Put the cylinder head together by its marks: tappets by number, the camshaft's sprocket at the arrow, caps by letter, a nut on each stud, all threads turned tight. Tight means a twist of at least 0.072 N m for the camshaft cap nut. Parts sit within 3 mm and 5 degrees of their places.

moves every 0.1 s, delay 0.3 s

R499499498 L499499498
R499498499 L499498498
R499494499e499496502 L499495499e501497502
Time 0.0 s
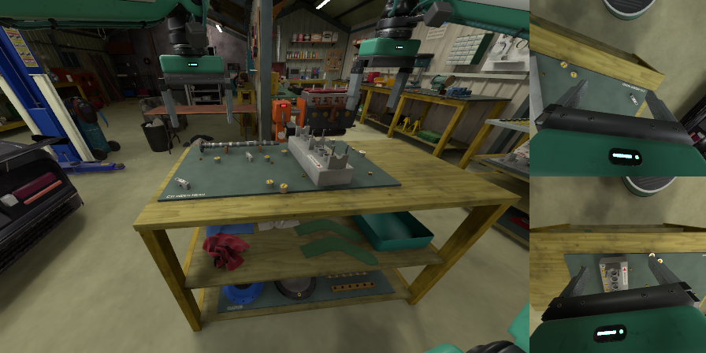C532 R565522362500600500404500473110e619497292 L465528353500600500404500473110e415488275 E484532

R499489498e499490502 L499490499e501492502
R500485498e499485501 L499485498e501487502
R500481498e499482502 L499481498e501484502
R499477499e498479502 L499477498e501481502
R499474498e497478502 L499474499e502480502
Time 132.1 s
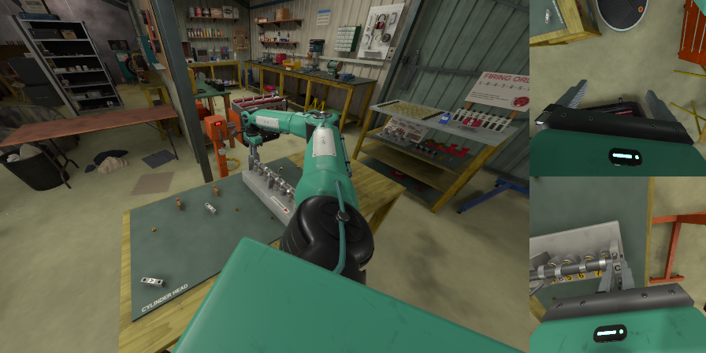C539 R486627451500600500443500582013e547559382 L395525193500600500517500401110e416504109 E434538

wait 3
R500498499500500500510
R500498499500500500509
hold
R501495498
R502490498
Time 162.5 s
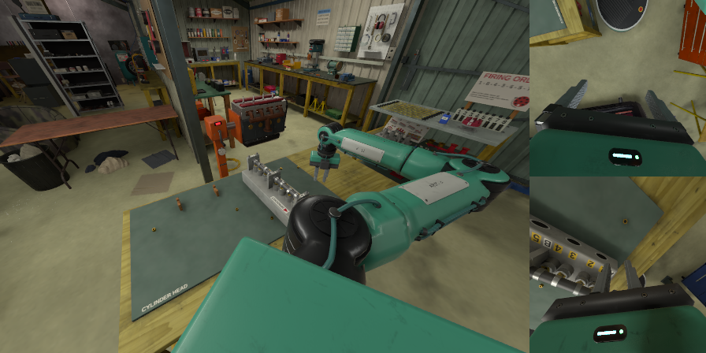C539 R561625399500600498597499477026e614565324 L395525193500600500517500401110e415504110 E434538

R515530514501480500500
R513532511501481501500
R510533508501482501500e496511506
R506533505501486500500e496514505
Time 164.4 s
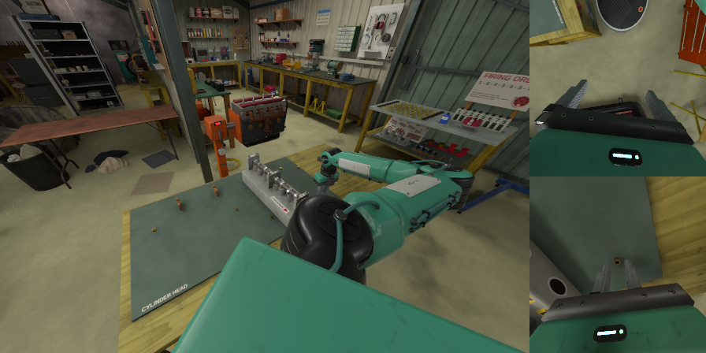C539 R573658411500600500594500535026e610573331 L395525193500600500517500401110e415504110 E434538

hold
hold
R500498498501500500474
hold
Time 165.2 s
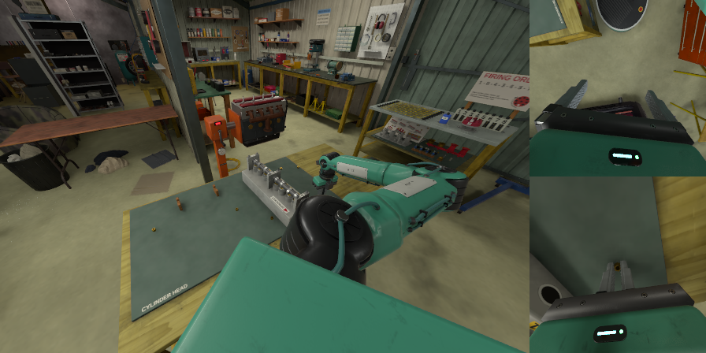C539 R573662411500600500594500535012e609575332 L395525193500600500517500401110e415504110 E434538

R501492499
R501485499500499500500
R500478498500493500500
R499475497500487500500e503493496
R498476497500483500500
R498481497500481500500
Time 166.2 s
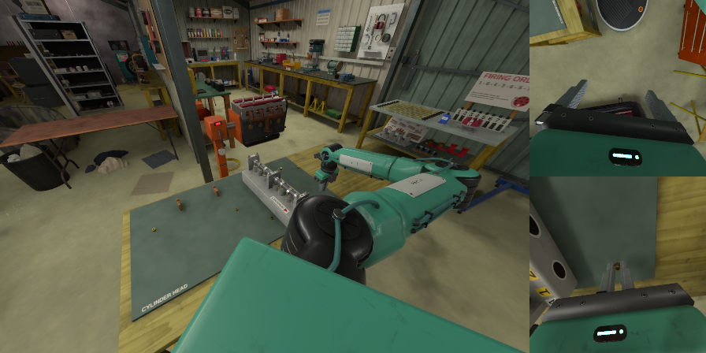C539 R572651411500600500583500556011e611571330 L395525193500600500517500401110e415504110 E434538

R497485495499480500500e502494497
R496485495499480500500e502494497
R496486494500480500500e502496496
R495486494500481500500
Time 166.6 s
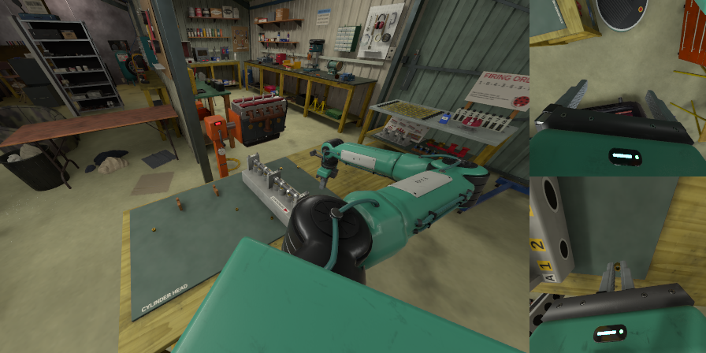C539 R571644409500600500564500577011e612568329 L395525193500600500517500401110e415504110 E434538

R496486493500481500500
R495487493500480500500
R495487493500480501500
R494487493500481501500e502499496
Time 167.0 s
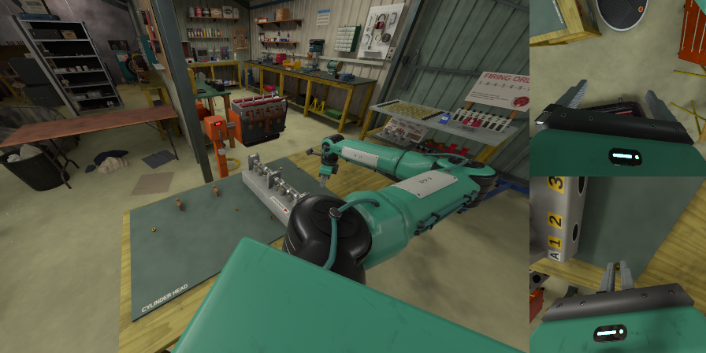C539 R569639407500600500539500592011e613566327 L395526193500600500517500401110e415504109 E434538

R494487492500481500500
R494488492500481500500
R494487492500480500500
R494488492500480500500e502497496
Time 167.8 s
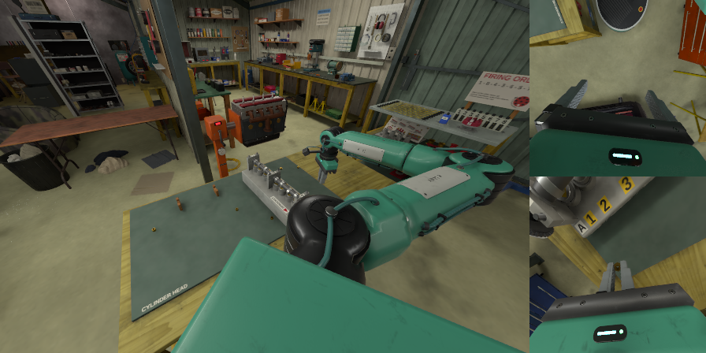C539 R564629402500600500483500598011e614561325 L395525193500600500517500401110e415504110 E434538

R493490491499480500500
R493490491499481500500
R492490491500481500500
R492491490500480500500e502499496
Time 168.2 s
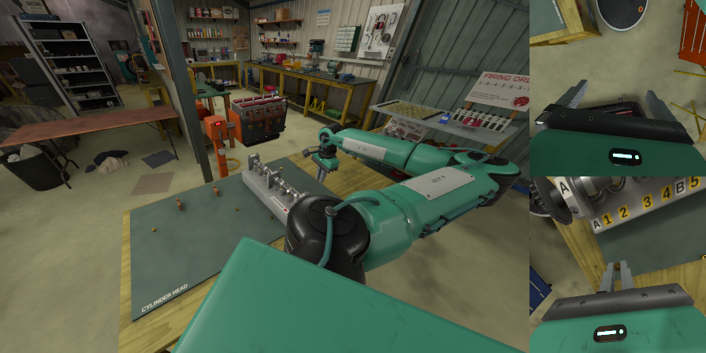C539 R561625399500600500455500589011e615561323 L395525193500600500517500401110e415504110 E434538

R493492490500480500500e502501496
R493492490500481500500
R492492490500481500500
R492492491500480500500
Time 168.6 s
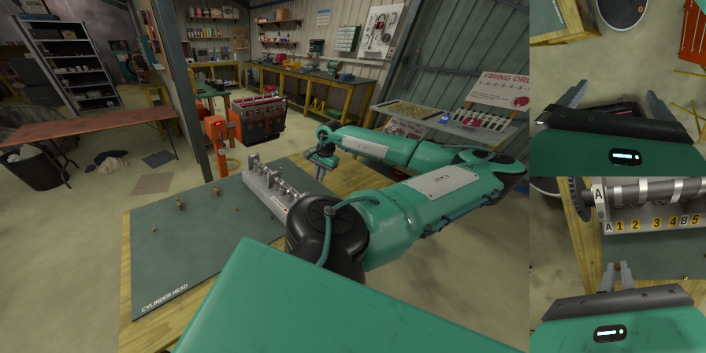C539 R558621395500600500432500573011e615559323 L395525193500600500517500401110e416504110 E434538

R492493491500480501500e501501498
R492493490500480501500e500502499
R493494490500481500500e501500498
R493494490500481500500e499499501
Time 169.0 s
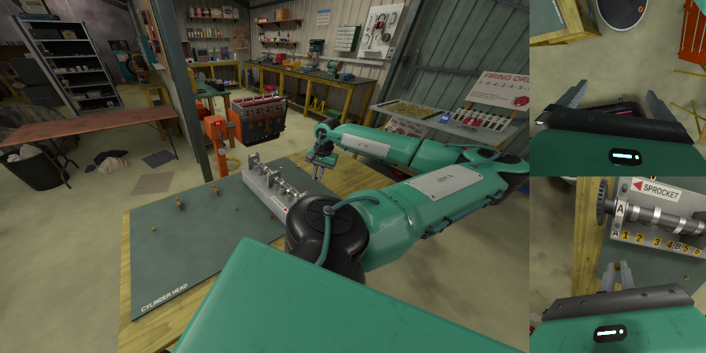C539 R555618392500600500416500554011e615557322 L395525193500600500517500401110e416504110 E434538

R493495490500481500500
R492495491500480500500
R493497491500480500500e499501501
R492496491500480500500e501502499
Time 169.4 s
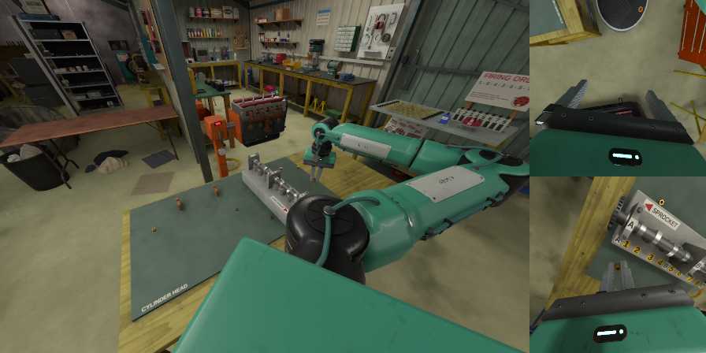C539 R551616388500600500403500525011e615559321 L395526193500600500517500401110e415504110 E434538

R493497491500481500500e500501500
R494498491500481500500
R493500491500480500500
R494503492500481500500e500503501
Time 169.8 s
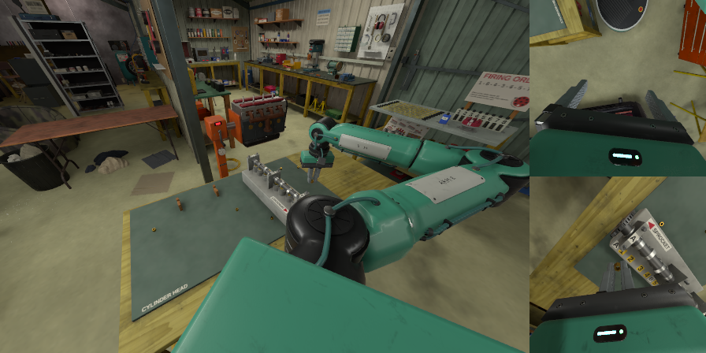C539 R548614384500600500400500496011e616558321 L395525193500600500517500401110e416504110 E434538

R494507493500485500500
R496512494500490500500
R498513496500494500500
R500509499
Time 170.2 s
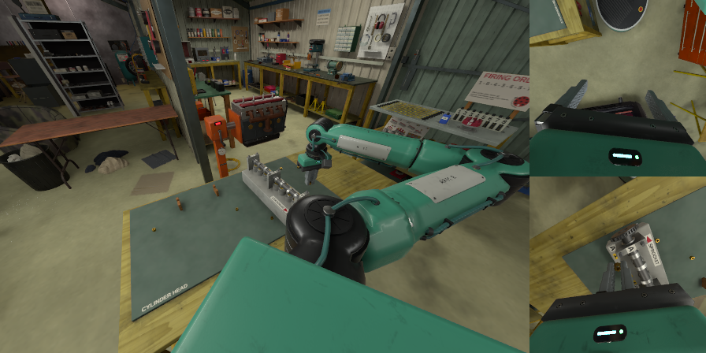C539 R545614382500600500404500471011e615558321 L395525193500600500517500401110e415504110 E434538

R501505499
R501502499
R501501499
hold
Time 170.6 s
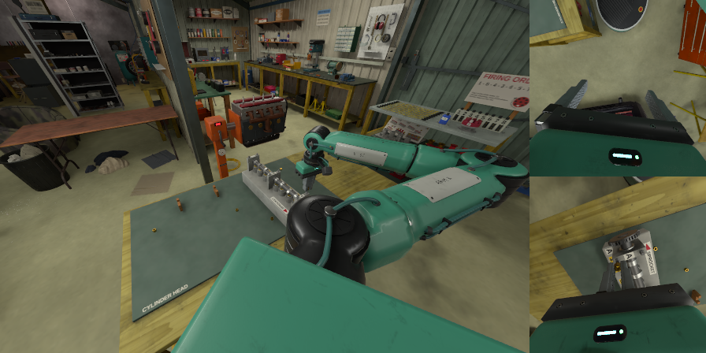C539 R543620380500600500409500458011e615560322 L395526193500600500517500401110e415505109 E434538

hold
hold
hold
hold
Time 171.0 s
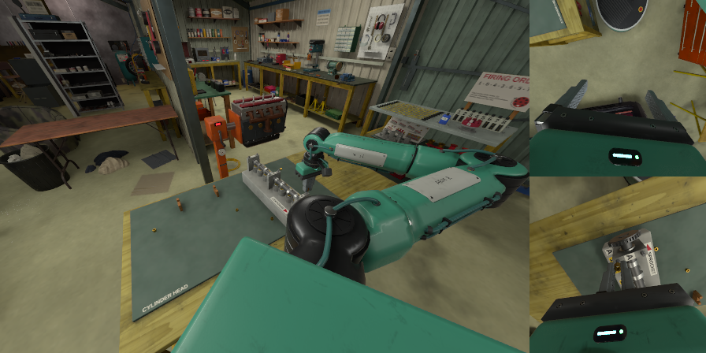C539 R544621380500600500409500459011e615560322 L395526193500600500517500401110e415505109 E434538

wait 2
R500500499
R500502498
R501504498
R501505499
R501505499
R501504499
R501503499
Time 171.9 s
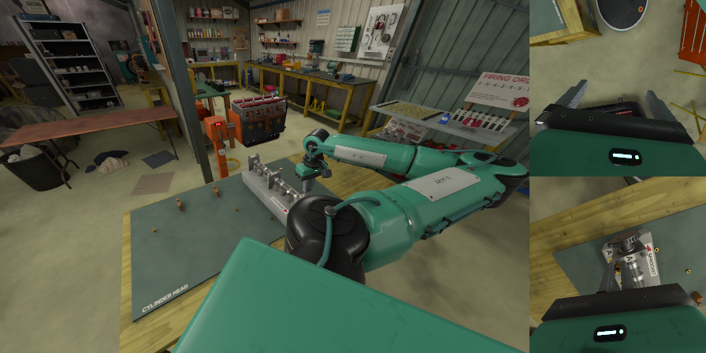C539 R544623380500600500409500459011e615560322 L395526193500600500517500401110e415505109 E434538

hold
hold
R500500499500516500500e500503501
R500500499500532500500
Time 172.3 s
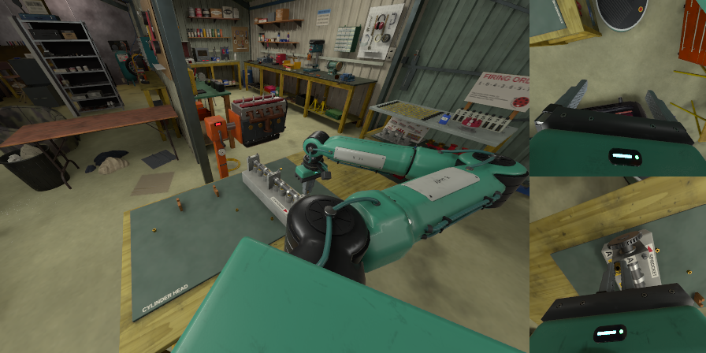C539 R544624380500600500409500459011e615560322 L395526193500600500517500401110e415505109 E434538

R501500499500546500500e500503500
R501500499500553500500e500504500
R501500499500557500500e500507499
R501500499500558500500
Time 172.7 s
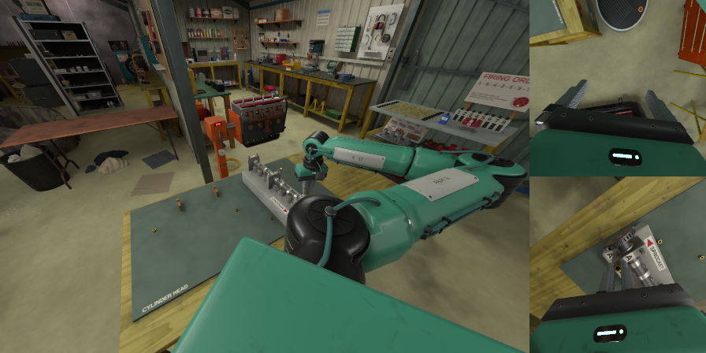C539 R543625380500600500401500487011e615560322 L395526193500600500517500401110e415505109 E434538

R501500499500558500500e500503500
R500500499500558500500
R500500499500557500500e500505500
R500500499500557500500e500507500
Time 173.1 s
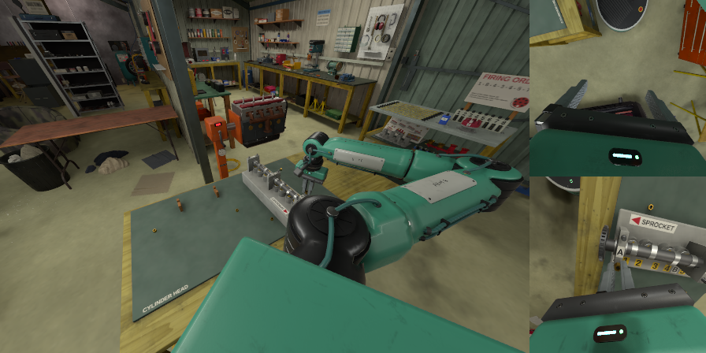C539 R543625380500600500423500564011e615563322 L395527193500600500517500401110e415505109 E434538

R501500499500558500500
R501500499500558500500e500506499
R501500499500558500500
R501500499500558500500e500506499
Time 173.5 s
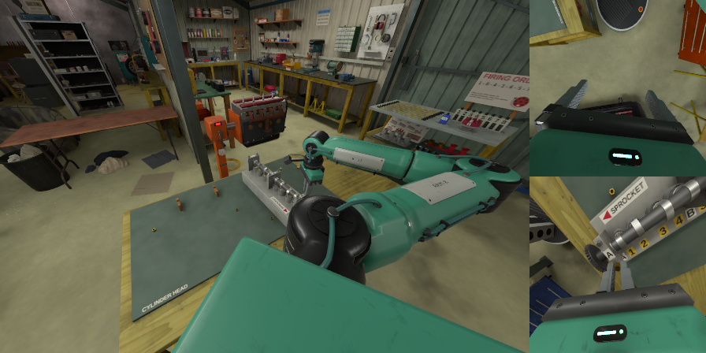C539 R543624380500600499484501599011e615563322 L395526193500600500517500401110e415505110 E434538

R501500499500558500500e500506499
R501500499500557500500e500506499
R501500499500558500500e499506500
R501500499500558500500
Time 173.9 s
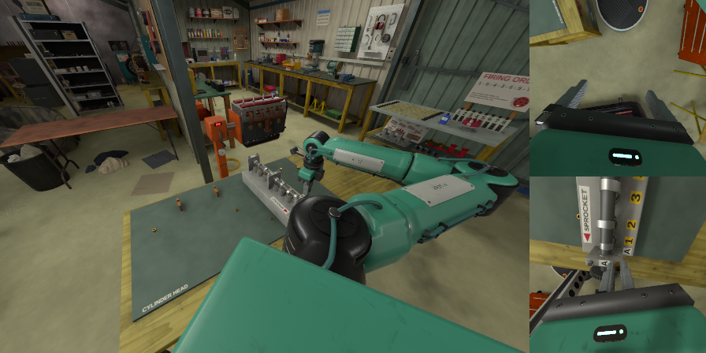C539 R544625380500600499563501578011e615565321 L395526193500600500517500401110e415505109 E434538

R501500499500558500500e498507501
R501500499500558500500
R501500499500558500500e498507501
R501500499500557500500e499506500
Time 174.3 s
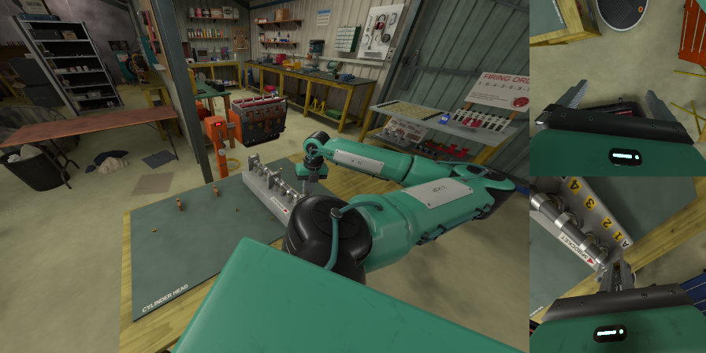C539 R544625380500600500600500496011e615568321 L395526193500600500517500401110e415505109 E434538

R501500499500558500500e498507501
R501499499500556500500e498507501
R501499499500551500500
R501499499500543500500e499506500
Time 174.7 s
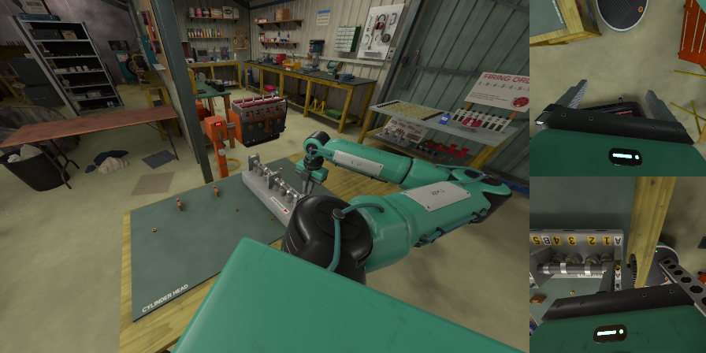C539 R544625380500600500564500423011e615571321 L395526193500600500517500401110e415505109 E434538

R501499499500530500500
R501499499500518500511
R501499499500506500500
R500499499500494500500
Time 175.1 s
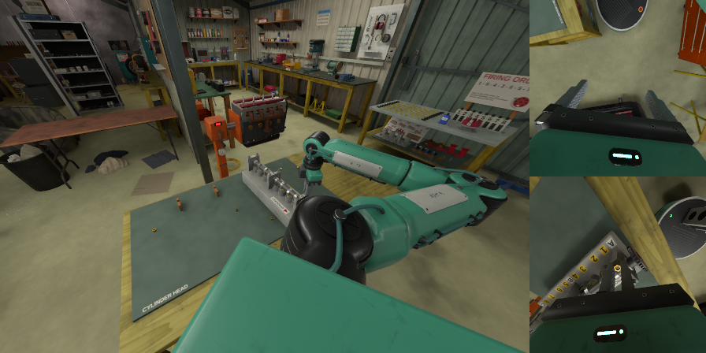C539 R544625380500600500507500400011e615573320 L395526193500600500517500401110e415505109 E434538

R500499500500473500500e500499501
R500499500500454500500
R501500499500444500500e500493501
R501500499500442500500e501494500
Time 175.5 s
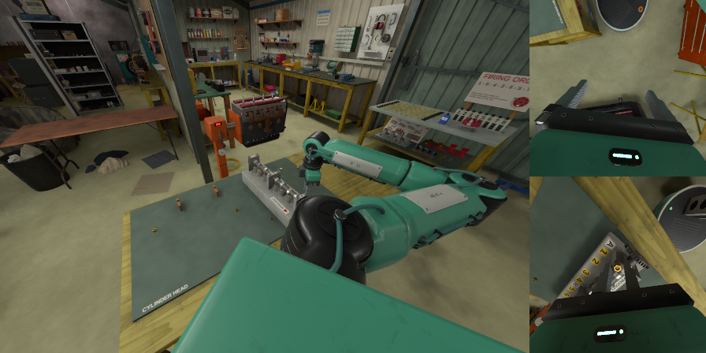C539 R543625380500600500500500400022e615573321 L395526193500600500517500401110e415505109 E434538

R501499499500443500500e500495501
R501499499500442500500e500493501
R500499499500442500500e500494501
R500499499500442501500e500495500
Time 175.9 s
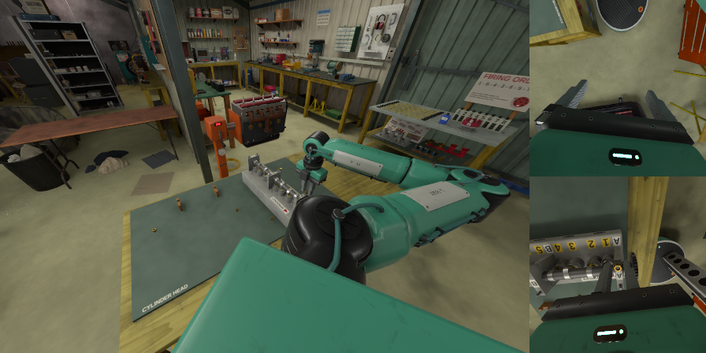C539 R543625380500600500570500429022e615571321 L395526193500600500517500401110e415505109 E434538

R501499499500443501500e501494499
R501499499500442500500e501493500
R501500499500442500500e501494500
R500499499500442500500e500495501
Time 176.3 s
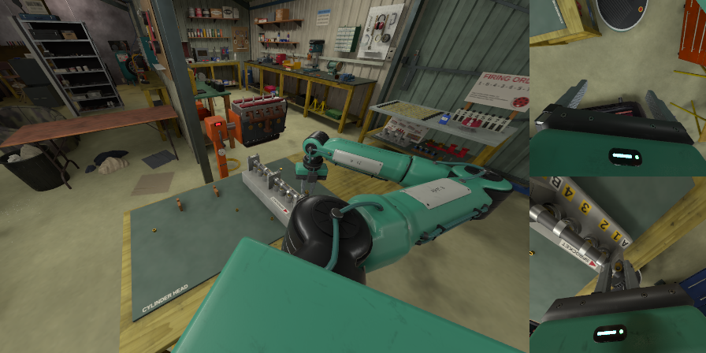C539 R543625380500600499600500505022e615568321 L395526193500600500517500401110e415505109 E434538

R501499499500442500500e500497500
R501499499500442500500
R501499499500442501500e500494500
R500499499500443501500e500496500
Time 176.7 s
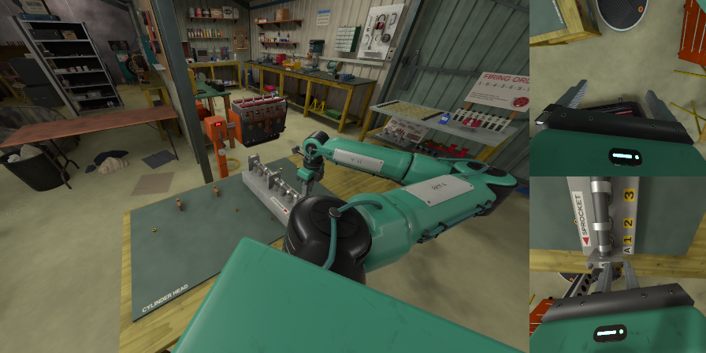C539 R543625380500600499572500570022e615566322 L395526193500600500517500401110e415505109 E434538

R500499500500442501500e500499500
R501499499500442500500
R501500499500442500500e500495501
R500499499500442500500e500497501
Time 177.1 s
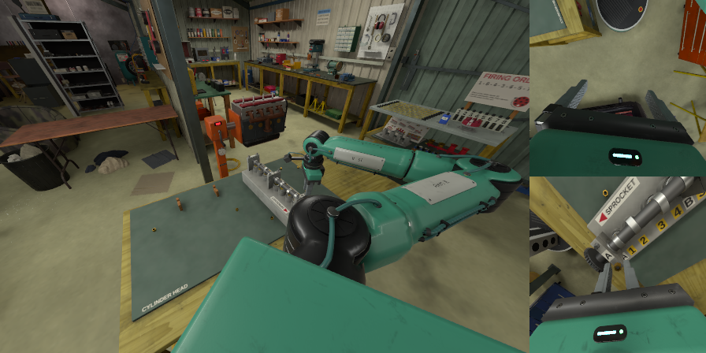C539 R543624380500600499486501599022e615564322 L395526193500600500517500401110e415505110 E434538

R500499499500442500500e500500500
R501499499500442500500
R501500499500442500500e500495501
R501500499500445500500e500498500
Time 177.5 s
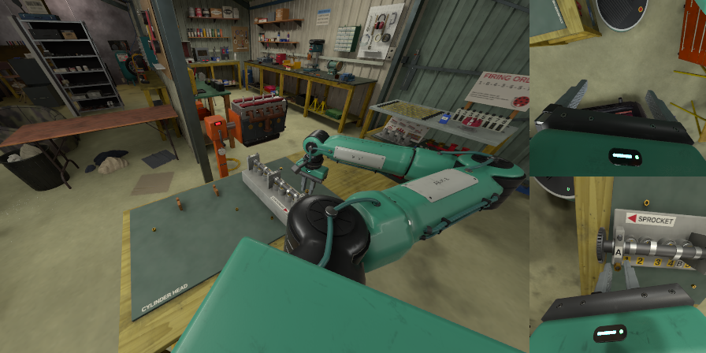C539 R543624380500600499417501556022e615561322 L395525193500600500517500401110e416504110 E434538

R500499499500454501500
R501499499500468500478
R501499499500483500500
R501500498500494500500
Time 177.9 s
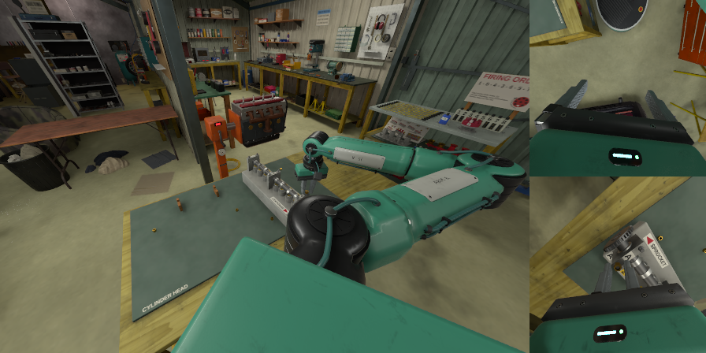C539 R543625380500600500401500488022e615560322 L395526193500600500517500401110e415505109 E434538

Re501505499
hold
hold
hold
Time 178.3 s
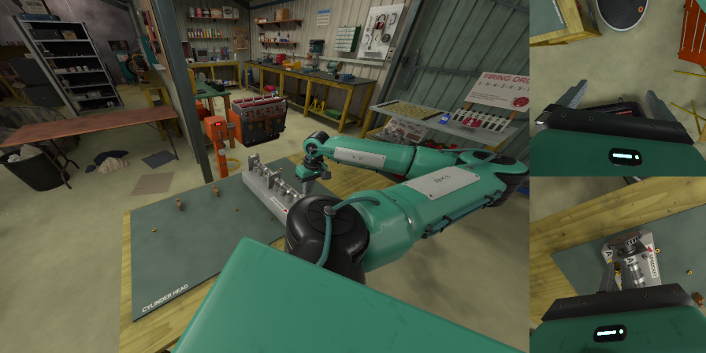C539 R544625380500600500409500459012e615559322 L395526193500600500517500401110e415505109 E434538

R500500498500516500500
R500500499500532500500e500502500
R500500499500546500500
R501500498500554500500e499504500
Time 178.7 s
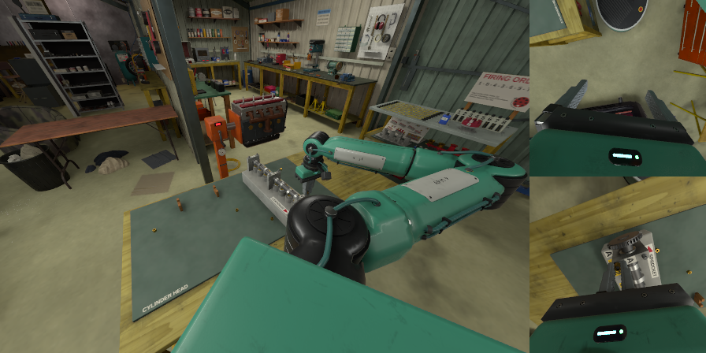C539 R544625380500600500408500460011e615561322 L395527193500600500517500401110e415505109 E434538

R501500498500558500500
R501499498500557500500e500505499
R501499498500558500500
R501499498500559500500e500507499
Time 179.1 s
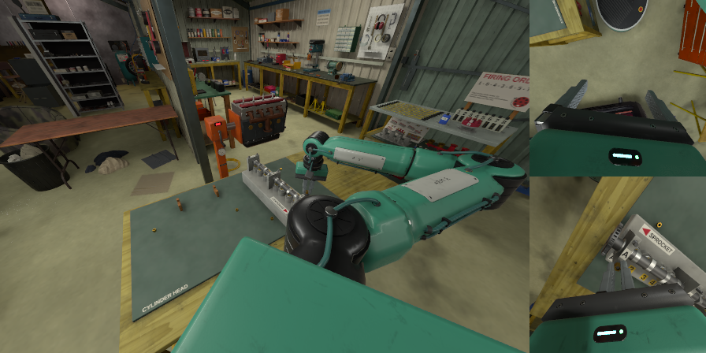C539 R543625380500600500402500517011e615561322 L395526193500600500517500401110e415505109 E434538

R501499498500557500500
R500499498500557500500e500505500
R501499498500558500500e500507499
R501499498500558500500
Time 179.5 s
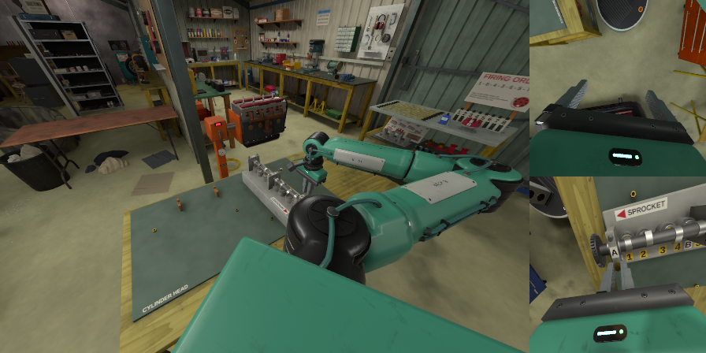C539 R544625379500600500455500589011e616563321 L395527193500600500517500401110e415505109 E434538

R501499498500558500500e500505499
R501499498500558500500
R501499498500558500500e500507499
R501499498500558500500
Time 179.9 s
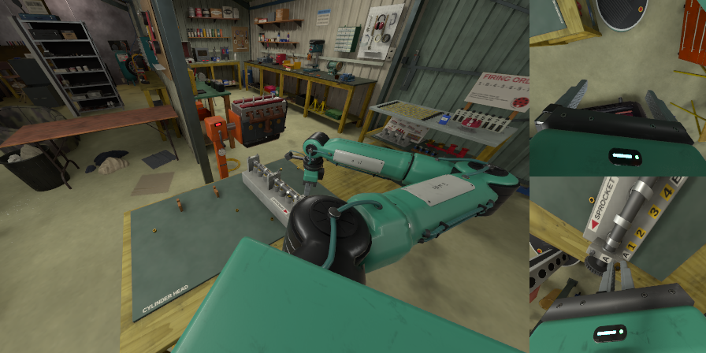C539 R544626379500600500526500597011e616565321 L395527193500600500517500401110e415505109 E434538

R501499498500558500500e500508499
R501499498500558500500
R501499498500558500500e499507500
R501499498500557500500
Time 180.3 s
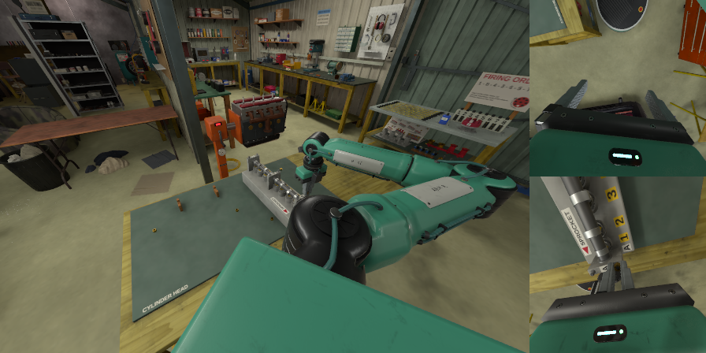C539 R544625379500600500593500536011e615567321 L395527193500600500517500401110e415505109 E434538

R501499498500557500500e499507500
R501499498500557500500e499507500
R501499498500558500500e499510499
R501499498500557500500
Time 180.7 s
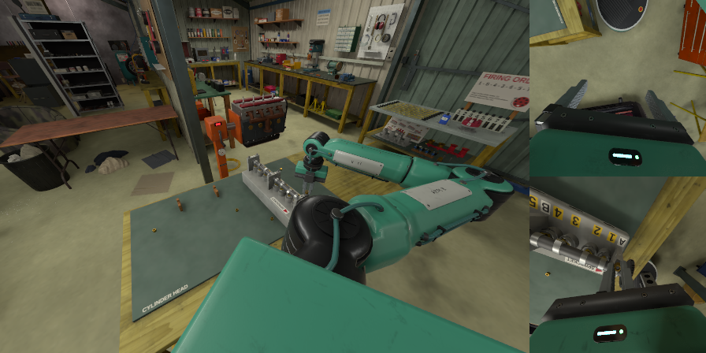C539 R544625379500600500590500456011e615569320 L395526193500600500517500401110e415505109 E434538

R501499498500550500500e499506500
R501499498500542500500
R501499498500530500500
R501499498500518500511e499504500
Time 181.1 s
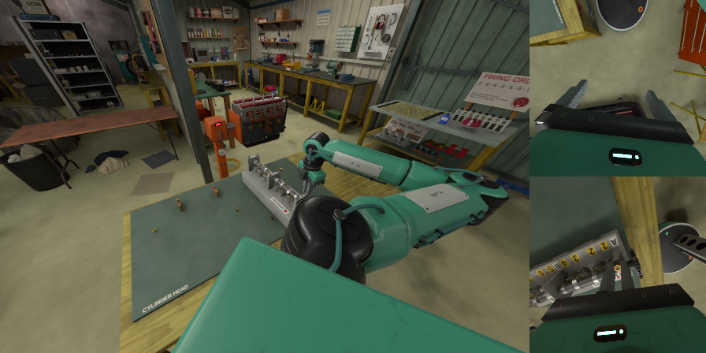C539 R544625379500600500529500404011e615572320 L395527193500600500517500401110e415505109 E434538

R501499498500506500500
R500498499500494500500
R500499499500473500500
R500499500500454500500e500494502
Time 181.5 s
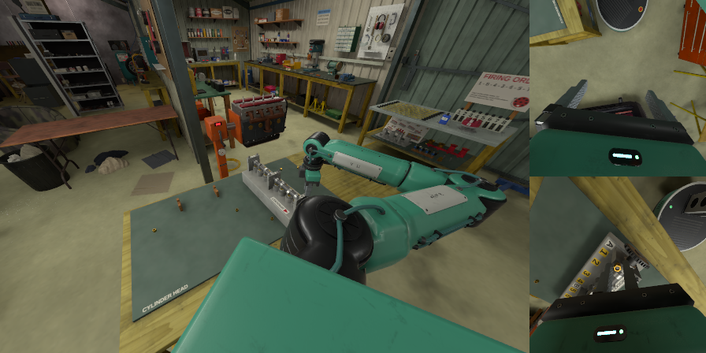C539 R544625379500600500493500400020e615574320 L395526193500600500517500401110e415505109 E434538

R501499500500444500500
R501499500500442500500e500496501
R501499499500442500500
R500500499500443500500e501496500
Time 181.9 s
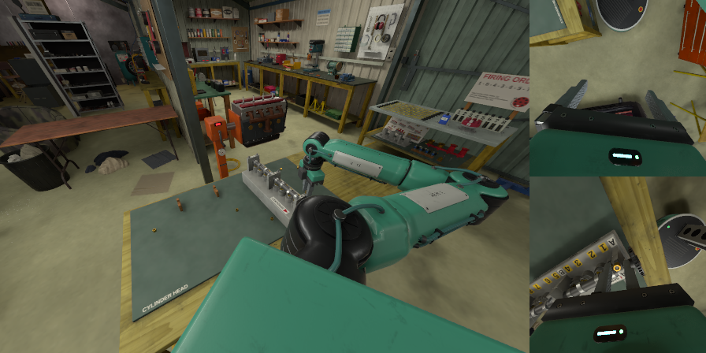C539 R543625379500600500536500407022e615572321 L395526193500600500517500401110e415505109 E434538

R501499499500443500500
R500499499500442500500e501495500
R501499499500442500500
R501499499500443501500e501495499
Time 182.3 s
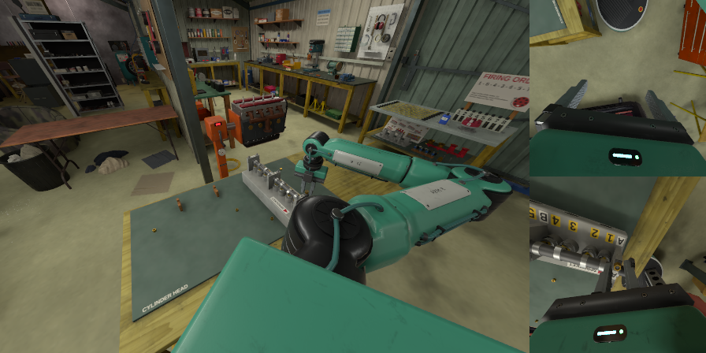C539 R543625380500600499593500463022e615569321 L395526193500600500517500401110e415505109 E434538

R501499499500442501500e500498499
R501499499500442500500
R501499499500442500500e500493501
R500500499500442500500e500496501
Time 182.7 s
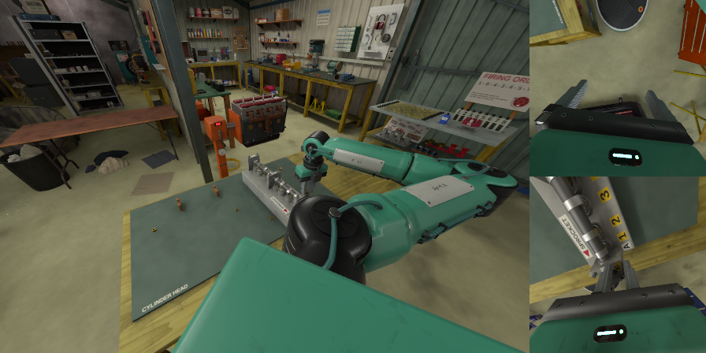C539 R544624379500600499590500544022e615566321 L395526193500600500517500401110e415504110 E434538

R500499499500443501500e500497500
R500499499500442500500e500495501
R501499499500441500500e500497500
R501499499500443500500
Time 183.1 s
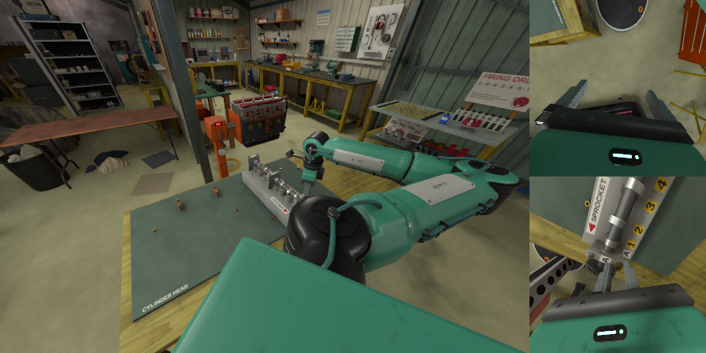C539 R543625379500600499528501596022e615565321 L395526193500600500517500401110e415505109 E434538

R501500500500442501500e500496500
R501500499500442500500
R500498499500443500500e500497501
R500499499500443500500e500496501
